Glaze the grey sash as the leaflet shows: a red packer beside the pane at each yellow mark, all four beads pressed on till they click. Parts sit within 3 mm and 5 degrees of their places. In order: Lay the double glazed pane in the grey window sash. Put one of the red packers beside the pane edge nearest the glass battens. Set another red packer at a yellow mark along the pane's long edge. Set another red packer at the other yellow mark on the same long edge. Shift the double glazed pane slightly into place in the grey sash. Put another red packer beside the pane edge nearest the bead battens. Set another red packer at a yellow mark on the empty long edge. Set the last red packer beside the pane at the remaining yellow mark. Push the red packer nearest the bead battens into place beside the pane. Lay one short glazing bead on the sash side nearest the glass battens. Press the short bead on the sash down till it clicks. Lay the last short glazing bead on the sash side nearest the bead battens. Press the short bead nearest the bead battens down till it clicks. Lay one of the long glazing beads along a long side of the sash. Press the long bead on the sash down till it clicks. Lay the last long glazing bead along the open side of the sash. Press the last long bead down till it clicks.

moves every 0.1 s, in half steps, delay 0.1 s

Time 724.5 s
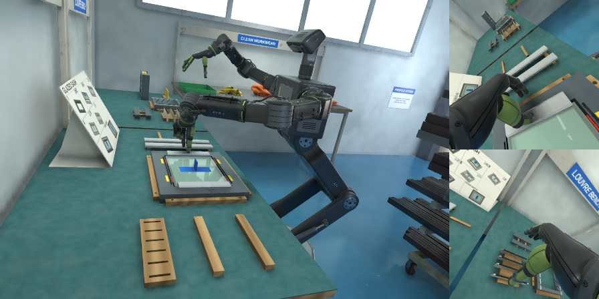C519 R462538647483598497403483483096t515488623i521606624m504606625r487607622l472604602e533528709 L472597524504600501531499405043t515484624i524425626m507426625r490460566l478460559e544542476

Lt500495501
hold
L505532495t499494501
L505516495t499494500
L505488495t499494500
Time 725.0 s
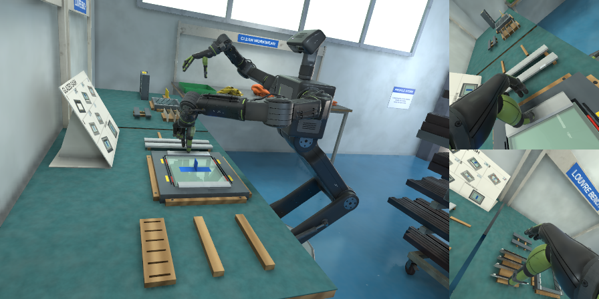C519 R462538647483598497403483483096t515488623i521606624m504606625r487607622l472604602e533528709 L472597524504600499531498405042t515482625i524425626m507426625r490460566l479460559e544542476

L498468510t499495500
L488462530506500503500t500499500
L482474554503500505500t500502500
L477488571501498506500t501503500e470492529
L471506578501498506500e462496538
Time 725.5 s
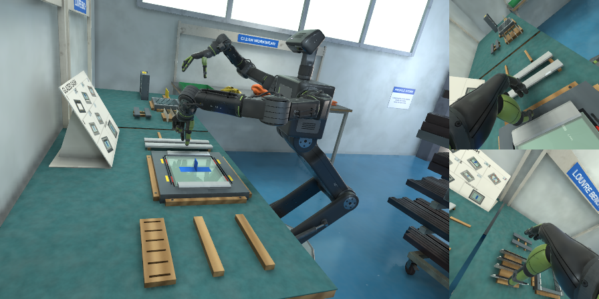C519 R461538647483598497403483483096t515488623i521606624m504606625r487607622l472604602e533528709 L468591532503600502531501405038t514479625i524425626m507426625r490460566l479460559e540540480

L472522574501500506500
L479530557501500504500
L487528534
L497518516
L501506504
